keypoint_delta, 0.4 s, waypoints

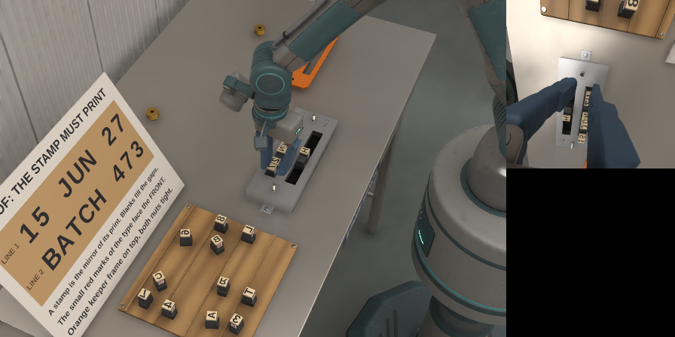R 34 1043 922, 0 100 1, -85 -1 53, 24. Base. Camera 1129, 0 76 66, 100 0 0

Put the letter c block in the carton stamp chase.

R426501418494499491504500505 B500500500
